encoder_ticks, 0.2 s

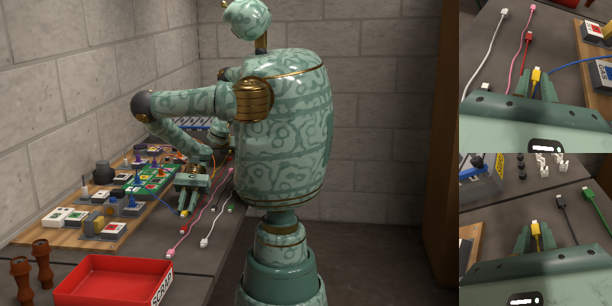R joints 87 51 -137 129 110 -145 64, 256 -415 15, -2 -83 -56, -100 3 0, 23. L joints 96 -2 -139 115 132 -117 66, 270 205 17, 3 82 -57, 100 -3 2, 23. Torso joints 363. Base. Camera -165 1532 641, 20 -93 -31, -98 -20 -4
3042,2623,486,3521,3295,399,2778,23,3139,2021,466,3359,3551,712,2800,23,363,0,0,2048

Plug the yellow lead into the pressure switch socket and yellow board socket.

3039,2627,492,3520,3291,402,2768,23,3133,2030,468,3354,3545,715,2791,23,363,0,0,2048
